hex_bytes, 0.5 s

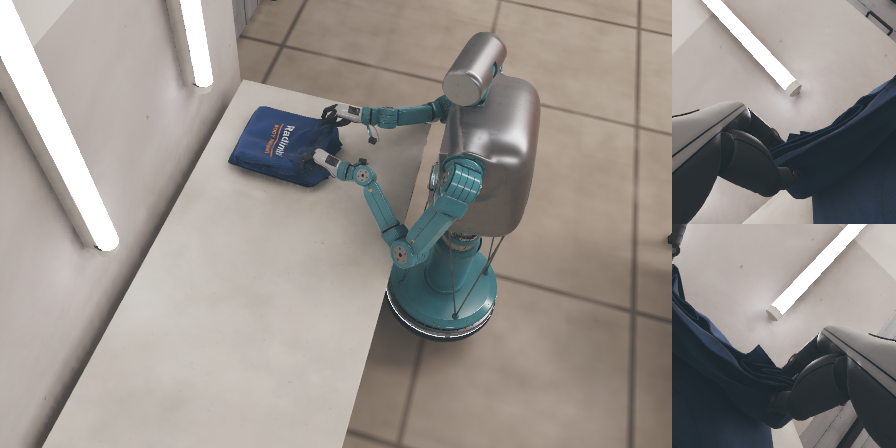R 29 1624 1541, -72 68 13, -67 -73 11, 3, tips 15 32 126, 21 50 126, 2 50 125. L -35 1624 1349, -68 68 27, 63 73 -25, 2, tips 15 -33 125, 21 -51 126, 3 -49 126. Base. Camera 1726, 3 83 56, 100 -4 0

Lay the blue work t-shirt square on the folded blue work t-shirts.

797739847800800800FFF80080080080080080080080080086C8C485F800800800FFF800800800800800800800800800800800800
